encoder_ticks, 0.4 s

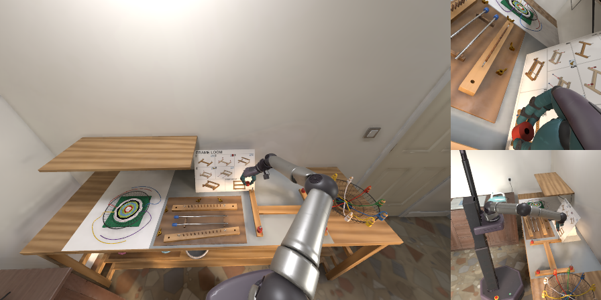R joints 47 79 54 59 -18 58 -89, 643 -130 120, 0 1 -100, 34 94 1, 18, tips 15 30 124, 24 62 125, 6 65 125, -10 42 56, -22 42 51. Torso joints 850. Base. Camera 29 136 890, 78 -15 -60, -19 -98 0
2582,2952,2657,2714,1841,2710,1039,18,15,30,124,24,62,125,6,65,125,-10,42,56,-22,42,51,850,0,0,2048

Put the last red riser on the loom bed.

2594,2966,2656,2651,1840,2772,998,3,17,50,117,23,53,122,6,56,121,-11,43,56,-21,41,51,849,0,0,2048
